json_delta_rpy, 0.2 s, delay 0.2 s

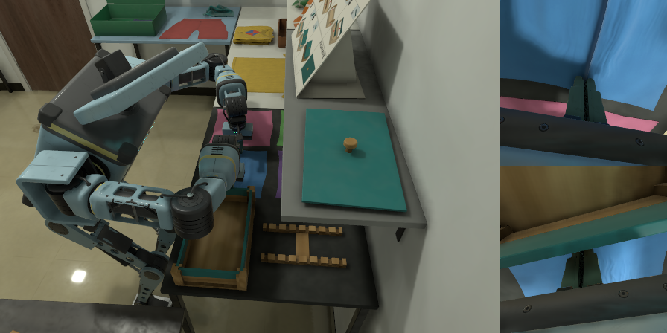R 426 12 14, 0 0 -100, -100 -3 0, 2. L 425 230 14, 0 1 -100, -100 -2 0, 2. Base. Camera 632 -769 910, -12 71 -70, 99 14 -3

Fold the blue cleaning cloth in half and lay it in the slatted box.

{"right": {"position": {"x": -0.5, "y": -0.7, "z": 17.1}, "rotation": {"roll": 0.2, "pitch": -0.6, "yaw": 0.0}, "grip": 0.00}, "left": {"position": {"x": -0.1, "y": -0.1, "z": 17.0}, "rotation": {"roll": 0.4, "pitch": -0.9, "yaw": 0.0}, "grip": 0.01}}
